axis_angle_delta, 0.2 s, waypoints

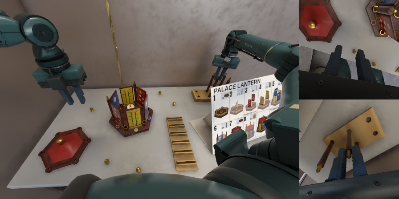R 428 -654 172, -1 0 -100, 74 67 0, 13. L 475 50 259, 0 1 -100, -31 -95 -1, 28. Base. Head -28 43. Camera 103 -39 527, 65 -34 -68, -46 -89 0

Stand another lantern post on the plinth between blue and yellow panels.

right position: 0.0 0.0 2.1; gripper: 0.0
left position: 0.0 0.0 0.0
head: 0.1 0.0
